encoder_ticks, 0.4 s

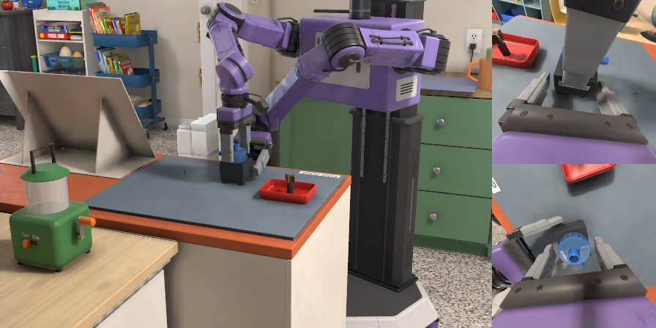R joints 108 6 61 70 -37 -86 153, 557 0 86, 0 0 -100, 96 29 0, 74. L joints 103 -11 49 93 -94 -110 -6, 535 -10 39, 83 35 -42, 39 -92 0, 88. Torso joints 648. Base. Camera 1650 1157 568, -66 -68 -31, -71 70 -2
3281,2114,2741,2844,1625,1066,3789,74,3225,1923,2609,3108,979,799,1981,88,648,0,0,2048

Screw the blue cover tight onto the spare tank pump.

3342,2141,2755,2876,1655,1040,3799,74,3266,1910,2651,3171,1064,735,2035,88,647,0,0,2048
